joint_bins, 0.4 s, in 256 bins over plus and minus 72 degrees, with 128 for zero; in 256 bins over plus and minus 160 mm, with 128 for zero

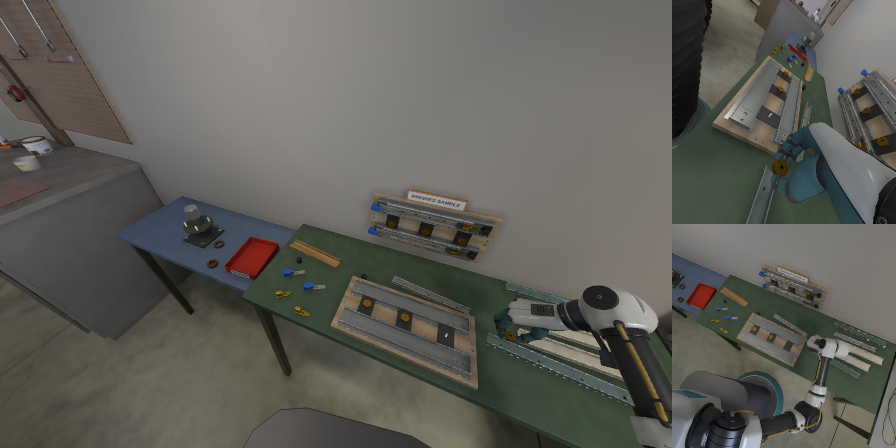R joints 15 45 91 79 -90 -64, 431 -381 91, 0 0 -100, 35 94 0, 16, tips 16 30 124, 25 61 125, 6 59 125, -10 43 56, -22 42 51. Torso joints 445. Base. Camera 75 15 698, 75 16 -64, 20 -98 0

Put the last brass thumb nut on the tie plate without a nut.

128 128 127 128 128 127 3 128 128 128 128 128 128 128 128 128 128 128 128 128 128 128 128 96 173 141
